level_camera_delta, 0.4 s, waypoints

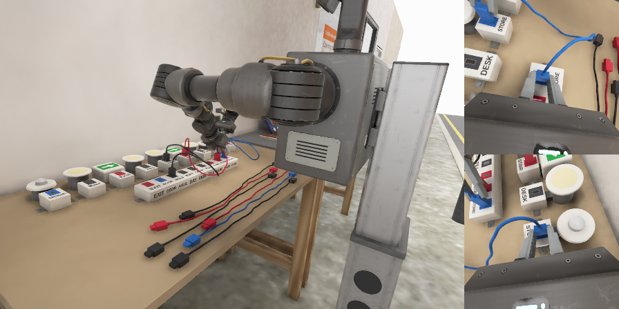R -59 334 1351, -39 73 -57, -82 0 57, 23. L -17 335 1158, 39 73 56, 82 0 -57, 23. Base. Camera 400, 2 28 96, 100 -7 0

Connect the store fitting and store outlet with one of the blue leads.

R499497501501500501511 L500497500500500500511 B500500500
